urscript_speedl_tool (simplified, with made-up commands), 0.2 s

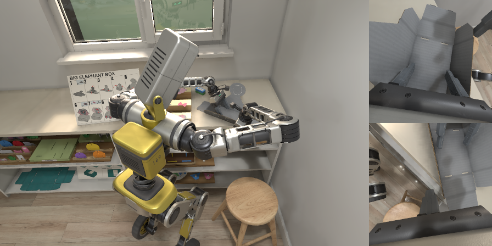R 245 885 935, -16 90 40, 54 -26 80, 0. L 195 899 1091, 44 85 -30, -56 0 -83, 76. Base. Camera 923, -4 67 74, 100 5 0

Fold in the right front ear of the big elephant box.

right: speedl(in_tool([0.000, 0.000, 0.000, 0.00, 0.00, 0.00]), a=5)
right: rq_move(255)
left: speedl(in_tool([-0.022, 0.000, 0.030, 0.00, -0.03, 0.03]), a=5)
left: rq_move(78)
set_base([0.000, 0.000, 0.00])
